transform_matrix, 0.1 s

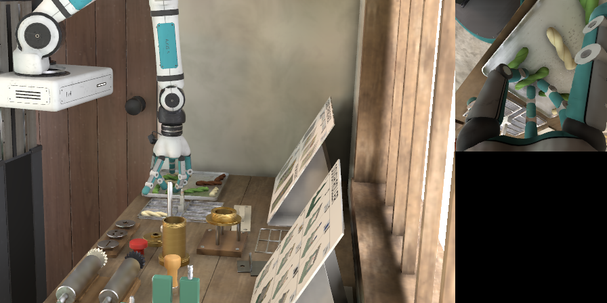R 381 135 841, 0 0 -100, 100 5 0, 24, tips 0 -20 146, 111 -36 131, 12 16 147, -12 16 147, -111 -36 131. Base. Camera 1112 -1691 1423, -29 93 -24, 95 30 2
matrix: -0.054 0.999 -0.001 0.381 0.999 0.054 0.000 0.135 0.000 -0.001 -1.000 0.841; gripper: 0.024; thumb: 0.000 -0.020 0.146; index: 0.111 -0.036 0.131; middle: 0.012 0.016 0.147; ring: -0.012 0.016 0.147; little: -0.111 -0.036 0.131
base: 0.000 0.000 0.000

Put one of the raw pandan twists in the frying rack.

matrix: -0.054 0.999 -0.001 0.380 0.999 0.054 -0.001 0.135 -0.001 -0.001 -1.000 0.841; gripper: 0.015; thumb: 0.000 -0.016 0.146; index: 0.113 -0.037 0.129; middle: 0.009 0.012 0.147; ring: -0.009 0.012 0.147; little: -0.113 -0.037 0.129
